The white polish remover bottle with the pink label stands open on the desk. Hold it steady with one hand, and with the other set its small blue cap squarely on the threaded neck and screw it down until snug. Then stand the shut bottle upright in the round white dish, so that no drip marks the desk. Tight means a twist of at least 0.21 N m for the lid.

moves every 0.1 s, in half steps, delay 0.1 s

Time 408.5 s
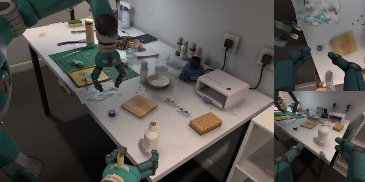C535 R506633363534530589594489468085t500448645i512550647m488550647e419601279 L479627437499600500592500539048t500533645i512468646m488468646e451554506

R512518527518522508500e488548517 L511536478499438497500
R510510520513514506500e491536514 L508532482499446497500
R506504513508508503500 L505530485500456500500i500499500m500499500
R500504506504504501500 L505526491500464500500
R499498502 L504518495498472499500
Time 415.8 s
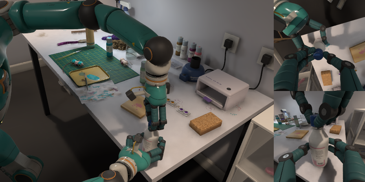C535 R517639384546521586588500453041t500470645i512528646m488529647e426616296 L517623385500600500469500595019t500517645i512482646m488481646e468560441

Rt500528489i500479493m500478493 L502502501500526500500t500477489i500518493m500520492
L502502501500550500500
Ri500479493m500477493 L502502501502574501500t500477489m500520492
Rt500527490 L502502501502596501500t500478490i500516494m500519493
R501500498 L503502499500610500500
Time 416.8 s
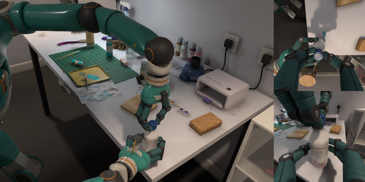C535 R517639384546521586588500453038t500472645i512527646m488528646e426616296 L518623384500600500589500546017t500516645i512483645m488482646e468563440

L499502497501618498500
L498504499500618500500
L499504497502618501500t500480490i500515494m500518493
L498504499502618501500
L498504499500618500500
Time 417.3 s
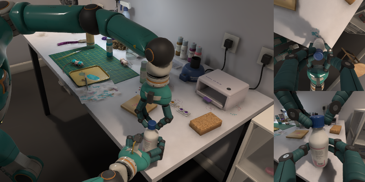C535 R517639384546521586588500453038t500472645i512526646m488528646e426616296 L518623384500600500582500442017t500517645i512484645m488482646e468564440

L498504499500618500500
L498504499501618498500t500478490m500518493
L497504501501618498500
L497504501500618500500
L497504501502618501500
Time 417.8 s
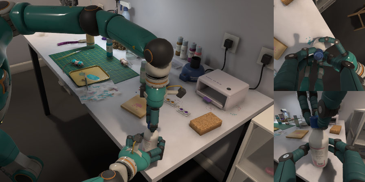C535 R517639384546521586588500453038t500472645i512526646m488528646e426616296 L517623383501600500487500401017t500517645i512484645m488482646e468565440

L497504503502616501500
L499504504500602500500
L499504504500586500500
L499504504500576500500
L499504502500568500500
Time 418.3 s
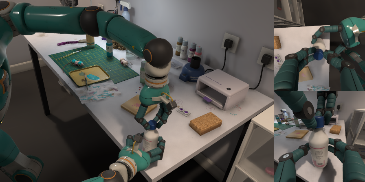C535 R517639384546521586588500453038t500471645i512526645m488527646e426616296 L517623384500600500411500455017t500517645i512484645m488482646e469566441

Rm500480494 L501504503500560500500
L501504503502550501500i500517493
Rt500527490i500482495m500481495 L501504503502530501500
L501504503500512500500
hold
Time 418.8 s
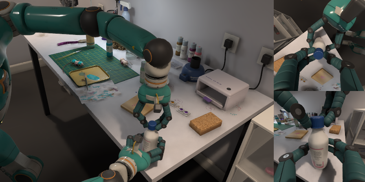C535 R517639384547521586588500452037t500471645i512525645m488526646e426616296 L517623384500600500400500501017t500517645i512482646m488484645e469566441

Lm500514495
Rt500521494i500486497m500486497
R499500497t500507498i500495499m500495499 L502502501t500481492i500516494m500512496
R497500495t500499500i500501500m500501500 L501498503t500483492m500511496
R490496484t500498500i500502500m500502500 L501488504t500484493i500514495m500510497
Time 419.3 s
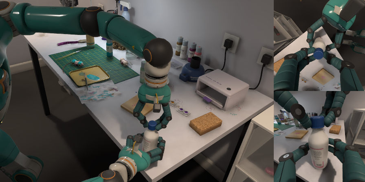C535 R517639384547521586588500452038t500471645i512526645m488527646e426616296 L517623384500600500400500503017t500517645i512482646m488484645e469566441

R484492472t500497500i500503500m500503500 L501478509
R475486456t500497500i500503500m500504500e476486458 L503468518t500485494i500513495
R470482444t500489499i500513500m500513500 L504464533
R467474441t500483500i500519501m500519500 L506466551500496500500i500513496m500510496
R469468441t500486500m500516500 L508470564500492500500
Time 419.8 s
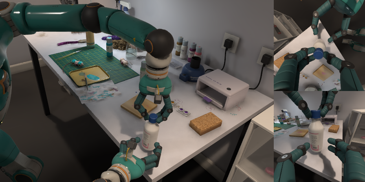C535 R512636375546521586588500453050t500465645i512531646m488532646e421614287 L517618388500600500400500503017t500517645i512482646m488484646e469563445

R471464446m500509500 L509476581500488500500
R475464454 L510478590500486500500e498484577
R482468467 L513484599500486500500e492486582
R488478479 L514488604500486500500e488488580
R494488492 L513492606500484500500t500486494
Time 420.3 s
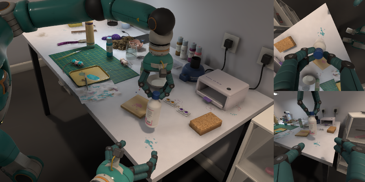C535 R505627361546521586588500453080t500451645i512548647m488548646e412607277 L520611410501600500400501492018t500517645i512482646m488483646e469559465

R499496497 L513494606501484503500
L513498606501486503500
L514498604500486500500
L513498606500484500500
L513500606500484500500
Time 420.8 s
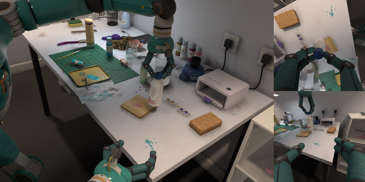C535 R504626360546521586588500453080t500451645i512548647m488548646e411606276 L524610439500600500402500478018t500517645i512482646m488483646e464558484

L513502606500486500500
L513504606502486501500
L512506603502484501500
L512506599500486500500
L512506590501488498500
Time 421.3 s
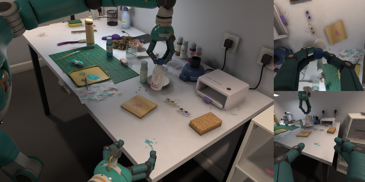C535 R504626360546521586588500453080t500451645i512548647m488548646e411607276 L527611467500600500407500464018t500517645i512482646m488483646e459559496

L510506579501488498500
L508506564500490500500
L506504551500492500500
L505502535
L503502524502496501500
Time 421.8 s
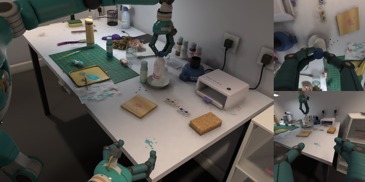C535 R504626360546521586588500453080t500451645i512548647m488548646e411607276 L530613487500600500411500455018t500517645i512482646m488483646e457561500

L502500513
hold
hold
hold
L500514500501500498500
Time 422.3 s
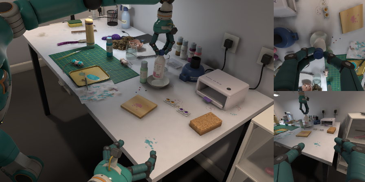C535 R504626360546521586588500453080t500451645i512548647m488548646e411607276 L530613491500600500411500454018t500517645i512482646m488484646e457561500

L500528500502500494500
L499532502502500494500
L498528499502500494500
L496522499e492502512
L496516499501500498500e493498508
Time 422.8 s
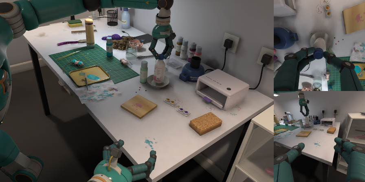C535 R504626360546521586588500453080t500451645i512548647m488548646e411607276 L530619491504600502411504454018t500517645i512482646m488483646e455563503

hold
L498502499
hold
hold
Lt500490496i500510496m500507497
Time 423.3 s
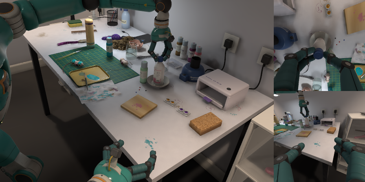C535 R504626360546521586588500453080t500451645i512548647m488548646e411607276 L530621490504600502411505454018t500517645i512482646m488484646e454563504

L500496500t500497499i500504499m500502499
L498484499t500501500i500499500m500499500
L492466497t500502500i500498500m500498500
L478446495t500503500i500496500m500497500
L465434491t500504500i500496500m500496500
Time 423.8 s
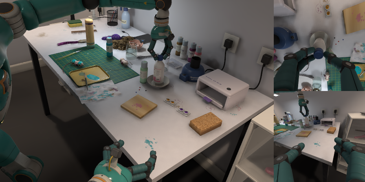C535 R504626360546521586588500453080t500451645i512548647m488548646e411607276 L529618490504600502411505454021t500520645i512480646m488482646e454562505

L447434487t500512500i500488500m500487500
L435440485t500519500i500481500m500480500
L427452484500500500500t500517500i500484500
L428464482t500511500
L442478485m500495500
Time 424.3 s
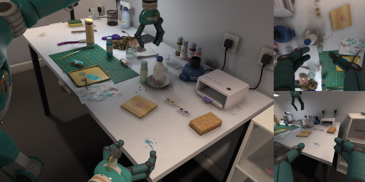C535 R504626360546521586588500453080t500451645i512548647m488548646e411607276 L515602487505600502411506454055t500537645i512464647m488465646e444554514

L463490490
L482496496
hold
hold
hold
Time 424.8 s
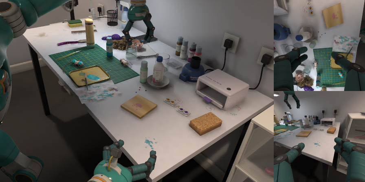C535 R504626360546521586588500453080t500451645i512548647m488548646e411607276 L506599485505600502411505454064t500541645i512460646m488460646e438552518

L500502500
hold
hold
hold
hold
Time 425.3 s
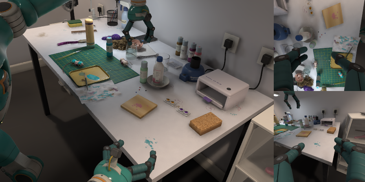C535 R504626360546521586588500453080t500451645i512548647m488548646e411607276 L506599485505600502411505454064t500541645i512460646m488460646e438553518

hold
hold
hold
hold
hold
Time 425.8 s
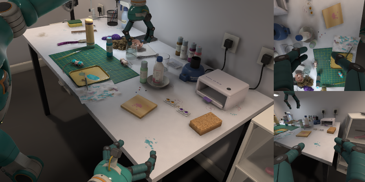C535 R504626360546521586588500453080t500451645i512548647m488548646e411607276 L506599485505600502411505454064t500541645i512460646m488460646e438553518

hold
hold
hold
hold
hold
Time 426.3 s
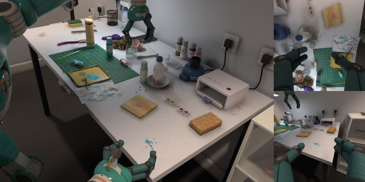C535 R504626360546521586588500453080t500451645i512548647m488548646e411607276 L506599485505600502411505454064t500541645i512460646m488460646e438553518

done
